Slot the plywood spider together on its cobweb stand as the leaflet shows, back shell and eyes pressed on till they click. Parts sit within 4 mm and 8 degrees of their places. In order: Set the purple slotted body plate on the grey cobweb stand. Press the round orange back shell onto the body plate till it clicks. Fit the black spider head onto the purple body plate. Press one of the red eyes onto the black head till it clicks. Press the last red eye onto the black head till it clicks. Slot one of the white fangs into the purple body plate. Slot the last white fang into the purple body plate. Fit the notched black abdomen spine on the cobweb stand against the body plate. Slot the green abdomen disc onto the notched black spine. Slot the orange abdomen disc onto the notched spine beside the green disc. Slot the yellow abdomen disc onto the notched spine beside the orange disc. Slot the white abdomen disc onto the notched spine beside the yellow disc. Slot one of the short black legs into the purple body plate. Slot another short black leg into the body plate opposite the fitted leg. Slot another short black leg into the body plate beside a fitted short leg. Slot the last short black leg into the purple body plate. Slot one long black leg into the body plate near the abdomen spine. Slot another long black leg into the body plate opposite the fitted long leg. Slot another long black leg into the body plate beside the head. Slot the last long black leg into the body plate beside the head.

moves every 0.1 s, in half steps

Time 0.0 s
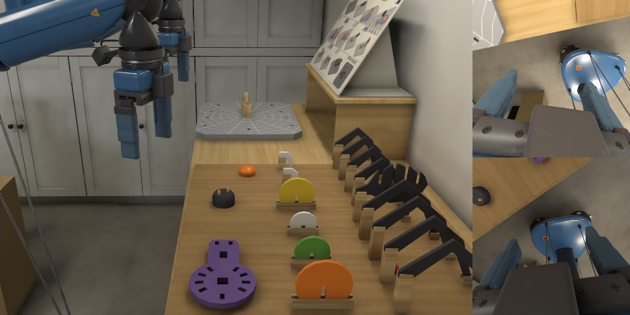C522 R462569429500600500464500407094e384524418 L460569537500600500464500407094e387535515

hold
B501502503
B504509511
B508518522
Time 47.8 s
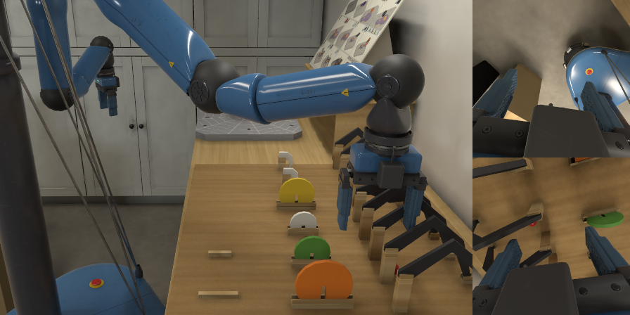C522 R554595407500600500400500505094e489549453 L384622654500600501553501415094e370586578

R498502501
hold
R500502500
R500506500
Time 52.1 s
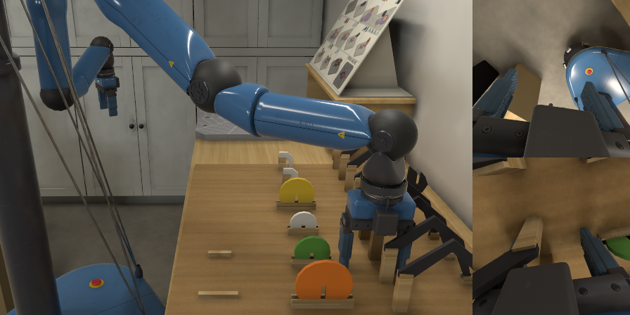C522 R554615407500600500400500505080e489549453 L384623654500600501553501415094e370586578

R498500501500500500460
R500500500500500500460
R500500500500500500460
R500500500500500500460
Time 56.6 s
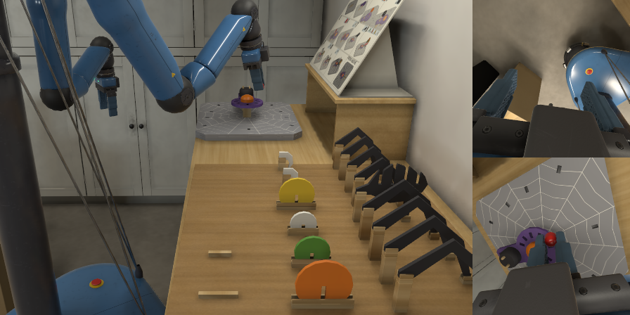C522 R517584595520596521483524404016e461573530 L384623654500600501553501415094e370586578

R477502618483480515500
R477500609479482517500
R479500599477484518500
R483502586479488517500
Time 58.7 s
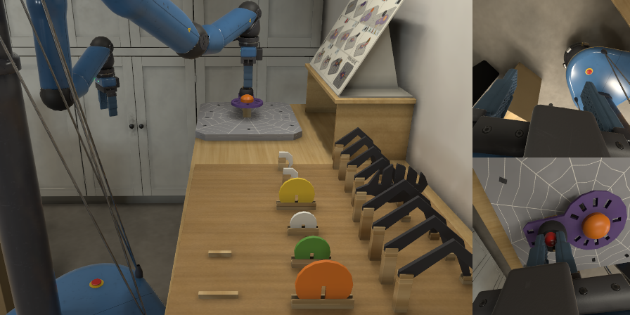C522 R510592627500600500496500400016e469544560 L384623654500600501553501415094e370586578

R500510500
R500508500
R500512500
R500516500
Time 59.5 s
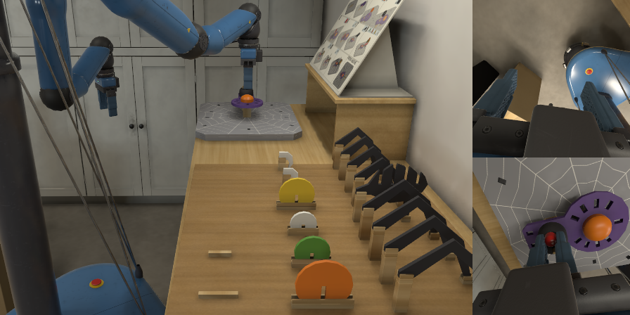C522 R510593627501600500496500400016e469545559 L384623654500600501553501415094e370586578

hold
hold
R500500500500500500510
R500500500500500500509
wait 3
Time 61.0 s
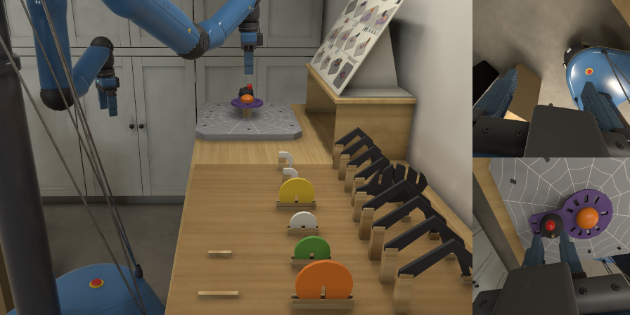C522 R511578626504600505497505400025e469545559 L384623654500600501553501415094e370586578

R507448472529500482500
R509460463532500478500
R513472443527502478500
R520486422521502479500
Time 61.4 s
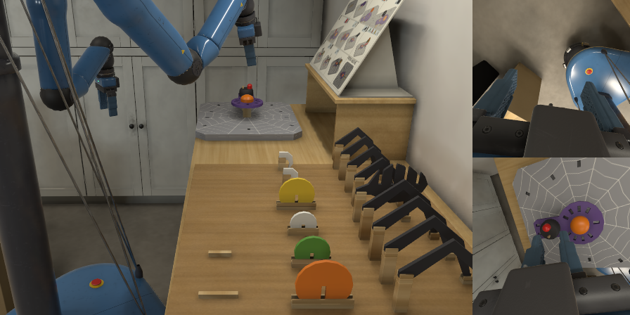C522 R514570615520594527499528404025e465559548 L384623654500600501553501415094e370586578

R526498401513502481500
R529508389507504483500
R531512383503504483500
R531512383499504485500
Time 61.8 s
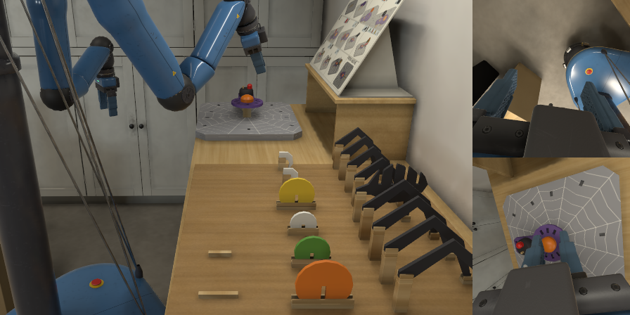C522 R519570594532589532500533406025e461572531 L384623654500600501553501415094e370586578

R531512383496504487500
R532514381491506486500
R532514381489506487500
R532512382489506490500
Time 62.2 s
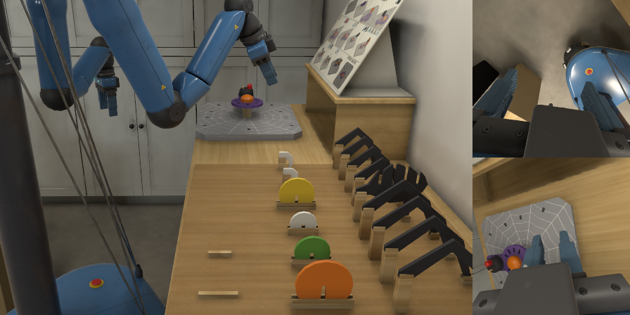C522 R526573568542587526500529404025e457579517 L384623654500600501553501415094e370586578

R535510383488506493500
R540512383486504493500
R546512387483504497500
R554510390484506499500
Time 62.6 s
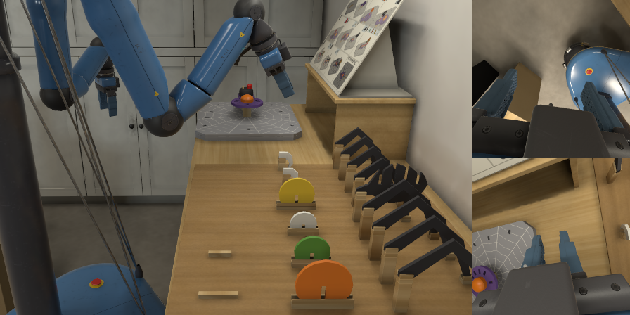C522 R536575540547587515498518402025e457581508 L384623654500600501553501415094e370586578

R561510395485504501500
R567510399485504505500
R575508402486504507500
R581508406487504511500
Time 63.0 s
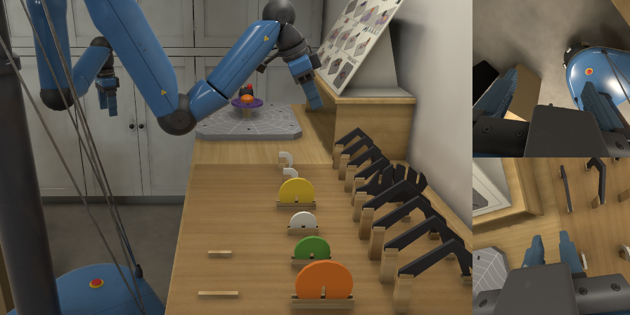C522 R551577518543590505495508400025e465578503 L384623654500600501553501415094e370586578

R587508414489502514500
R592508418492502520500
R596506423493502523500
R598504427495500522500
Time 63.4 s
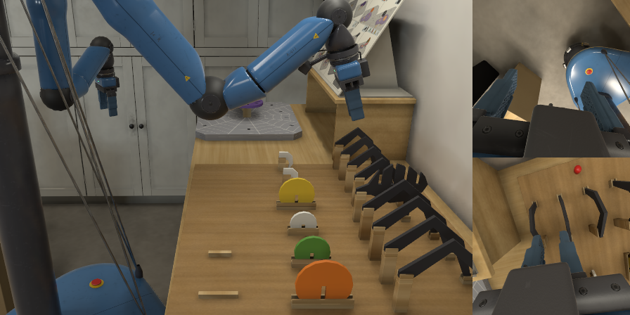C522 R572579500528596499493501400025e485567498 L384623654500600501553501415094e370586578

R597504429497500512500
R592508434498502501500
R581516441
R565528451500500496500
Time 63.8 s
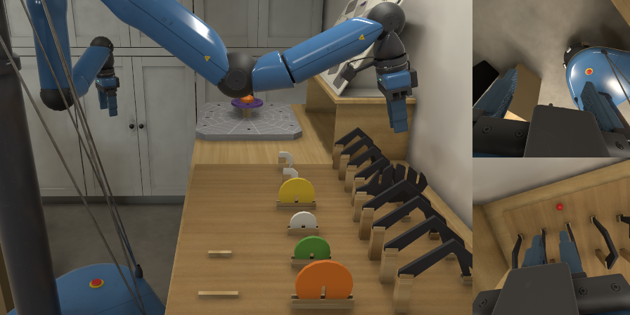C522 R591582486525597498492500400025e499553491 L384623654500600501553501415094e370586578

R553552463
R540572472498500496500
R525576483
R512570492
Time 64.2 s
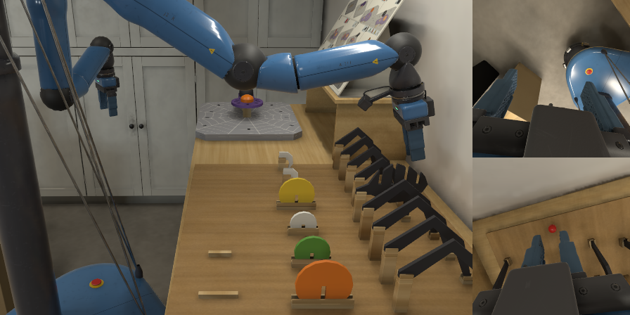C522 R598597481527596498493500400025e503548488 L384623654500600501553501415094e370586578

R505552497
R500532500
R500514500
hold
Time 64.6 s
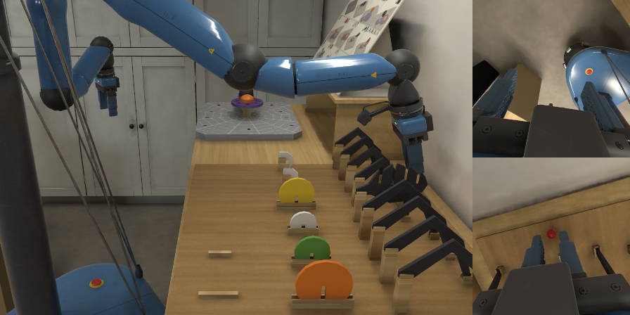C522 R598603481527596498493500400025e503548488 L384623654500600501553501415094e370586578

hold
R498502501500500500506
R498516501
R496530502
R496538502
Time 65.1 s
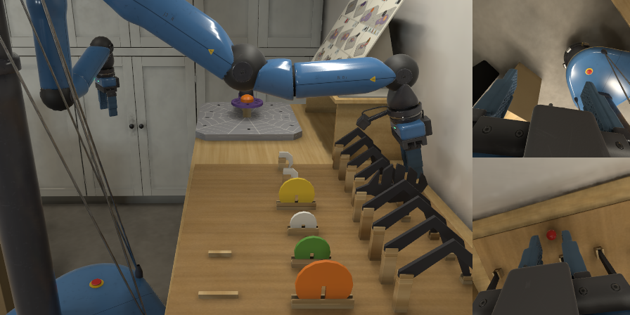C522 R598606481527596498493500400031e503548488 L384623654500600501553501415094e370586578

R498540501
R498530501
R500518500
R500510500
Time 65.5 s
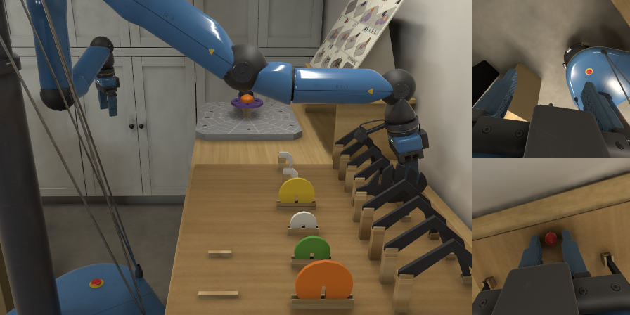C522 R598614481527596498493500400031e503548488 L384623654500600501553501415094e370586578

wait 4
R500500500500500500469
hold
R500498500
hold
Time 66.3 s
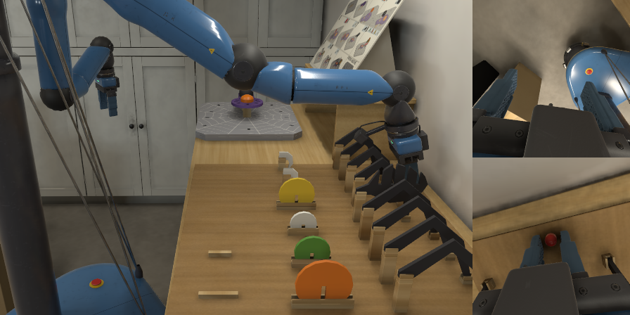C522 R598614481527596498493500400020e503548488 L384623654500600501553501415094e370586578

hold
hold
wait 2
R500498500
R500494500
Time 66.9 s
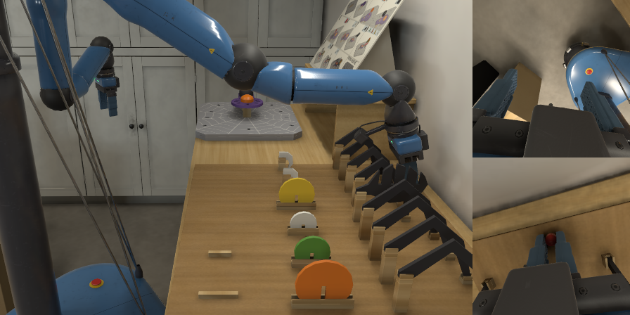C522 R598614481527596498493500400016e503548488 L384623654500600501553501415094e370586578

R500482500
R498464501
R495434503
R491408504
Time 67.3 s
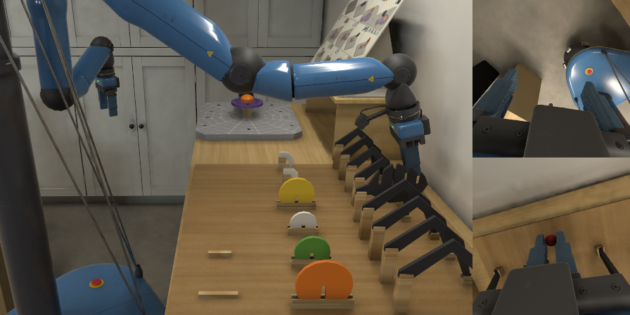C522 R597603481527596498493500400016e502549489 L384623654500600501553501415094e370586578

R485396510
R477398518
R467418524
R457442530
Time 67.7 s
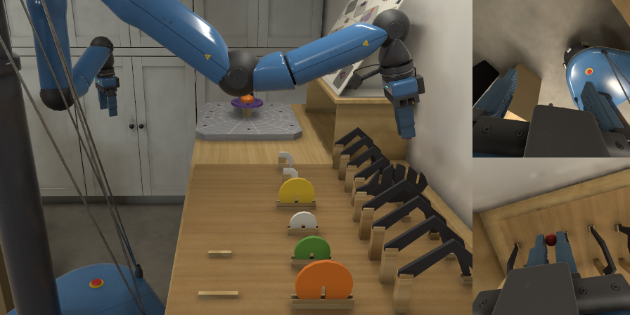C522 R591583485528596498493500400016e500552490 L384623654500600501553501415094e370586578

R442468541
R426486553500498500500
R412496562
R403500566501498497500
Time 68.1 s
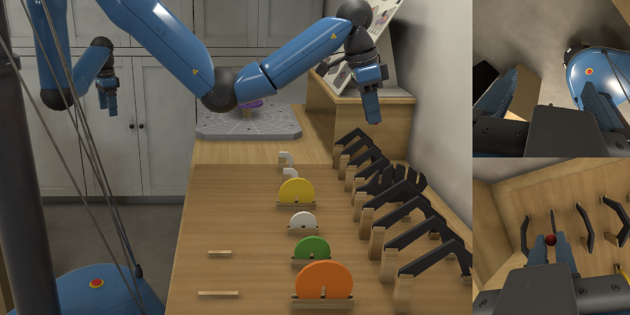C522 R574579497529596498494500400016e490562495 L384623654500600501553501415094e370586578

R399504573502498490500
R400504574503498483500
R404504577505498482500
R409504583505498487500
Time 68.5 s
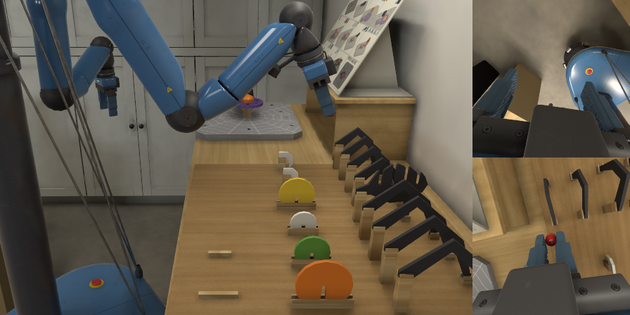C522 R553580514541591501495503400016e471576501 L384623654500600501553501415094e370586578

R416504589507498492500
R422504593508498494500
R429504598507498497500
R435504604508496498500
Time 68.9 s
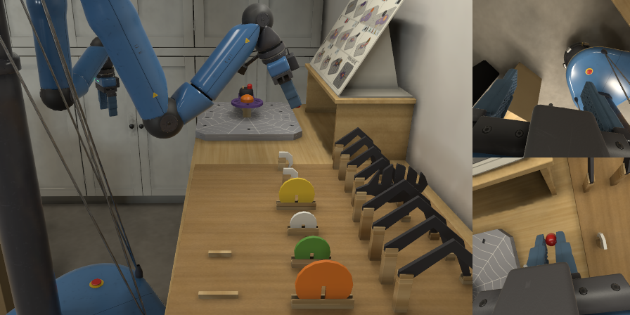C522 R536581535545589506497508400016e457581506 L384623654500600501553501415094e370586578

R441504608509496500500
R449504611508496503500
R455504615506496504500
R460504617505498506500
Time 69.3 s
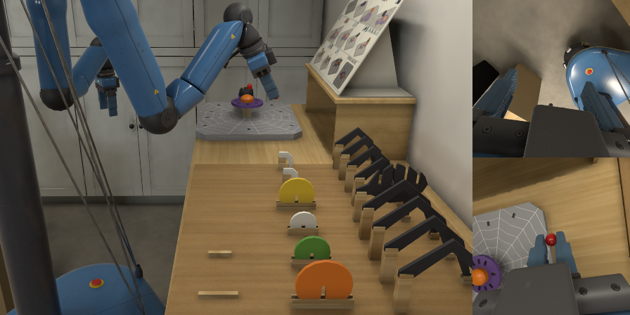C522 R525581560543590511499513401016e453581513 L384623654500600501553501415094e370586578

R464504619503498507500
R466504618501496506500
R466502618499496507500
R466502618498498510500
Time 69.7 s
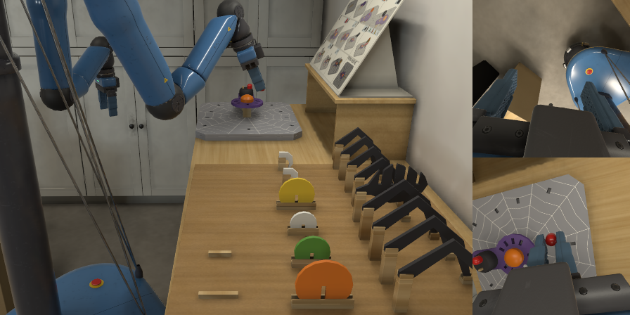C522 R517582586538592512500513401016e455576526 L384623654500600501553501415094e370586578

R467502616494498510500
R467502616492498511500
R467502616485498511500
R467504611482498513500
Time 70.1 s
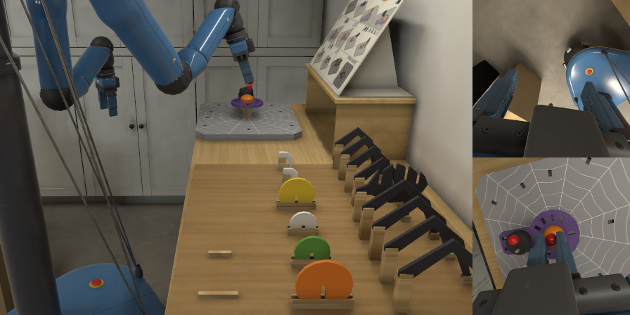C522 R510583612530595503500503400016e458565545 L384623654500600501553501415094e370586578

R472506593488498508500
R479508572
R488512548
R492514526
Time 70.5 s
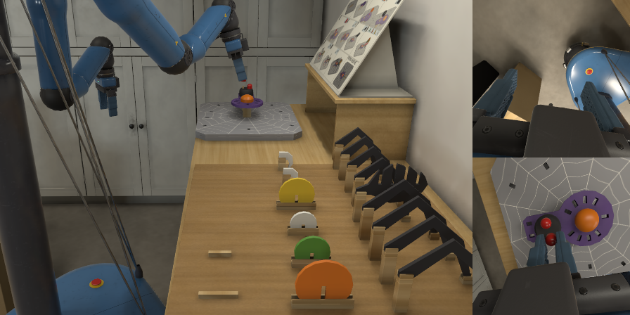C522 R506586626527596499501499400016e458554557 L384623654500600501553501415094e370586578

R496510511
hold
hold
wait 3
R502498499
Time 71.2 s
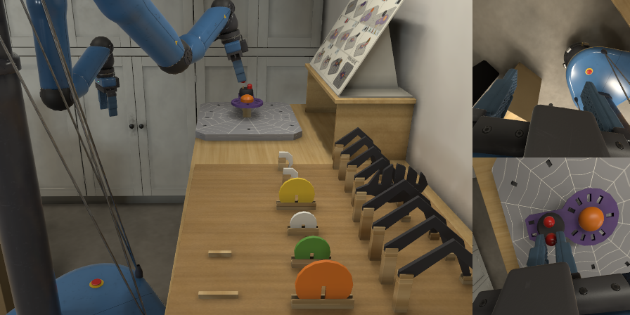C522 R506586627527596500501500400016e458554557 L384623654500600501553501415094e370586578

hold
hold
hold
R499500498
R499506498
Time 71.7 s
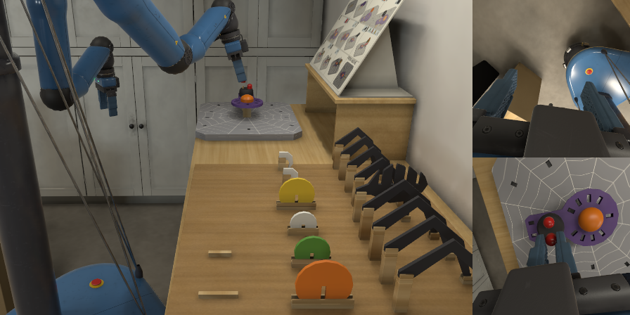C522 R506587627527596500501500400016e458554557 L384623654500600501553501415094e370586578

R500510500
R500510500
R500508500
R500508500
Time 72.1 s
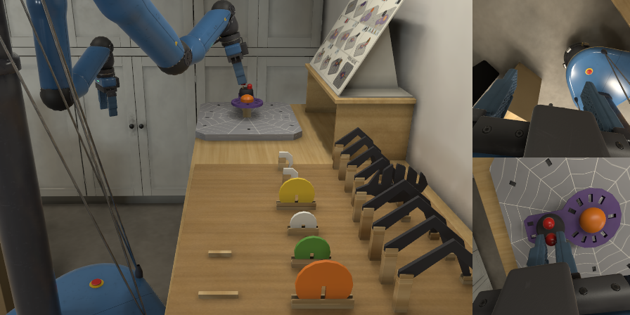C522 R506589627528596500501500400016e458555557 L384623654500600501553501415094e370586578

R499510498
R499510498
R500508500
R500508500
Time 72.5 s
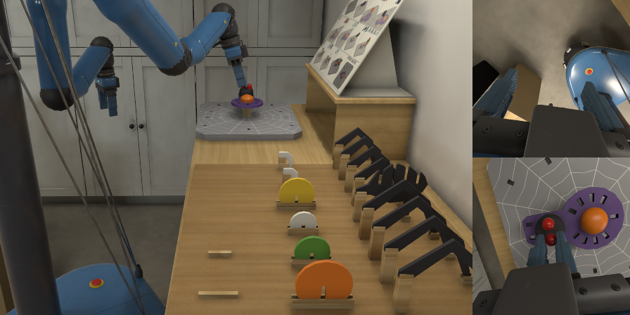C522 R506591627527596500501500400016e457555557 L384623654500600501553501415094e370586578

R500508500
R500510500
R500512500
R500516500501500502500
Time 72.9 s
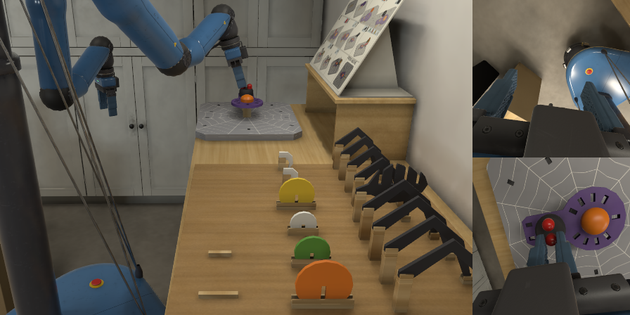C522 R506592627528596500501500400016e457555556 L384623654500600501553501415094e370586578

hold
R502508499
R502506499
R500502500
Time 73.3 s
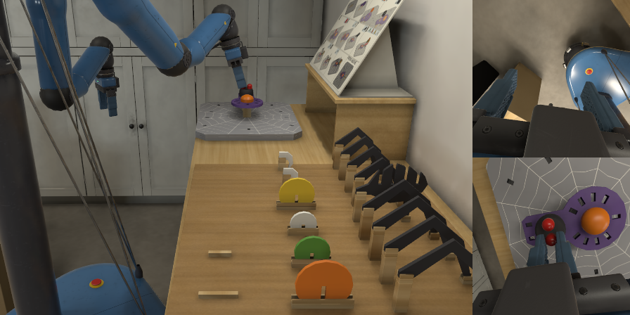C522 R506592627527596500501500400016e457555556 L384623654500600501553501415094e370586578

R500500500
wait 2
R500498500500500500510
R501498497500500500509
hold
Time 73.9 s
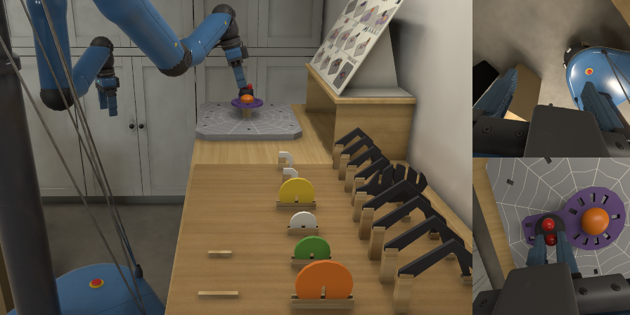C522 R506592626527596500501500400025e457556556 L384623654500600501553501415094e370586578

R500500500
hold
hold
R500498500
R500496500
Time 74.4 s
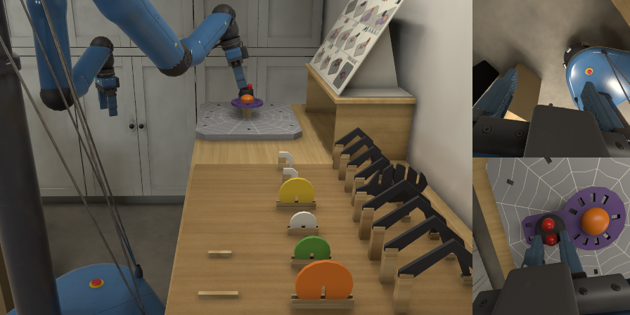C522 R506592627527596500501500400025e457555556 L384623654500600501553501415094e370586578

hold
hold
hold
R500496500 L500496500
R500486500e500488500 L500486500e500486500
